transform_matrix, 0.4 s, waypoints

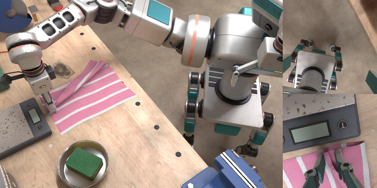R 541 -738 26, 0 0 -100, -72 -70 0, 22. L 434 -64 163, -8 0 -100, 0 -100 0, 144. Camera 1000 -321 765, -61 -12 -78, -20 98 1
right matrix: 0.697 -0.717 -0.002 0.541 -0.717 -0.697 0.004 -0.738 -0.004 -0.001 -1.000 0.026; gripper: 0.022
left matrix: 0.997 0.001 -0.082 0.434 0.001 -1.000 -0.003 -0.064 -0.082 0.003 -0.997 0.163; gripper: 0.144

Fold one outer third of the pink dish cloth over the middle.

right matrix: 0.750 -0.661 -0.001 0.538 -0.661 -0.750 -0.002 -0.734 0.000 0.002 -1.000 0.058
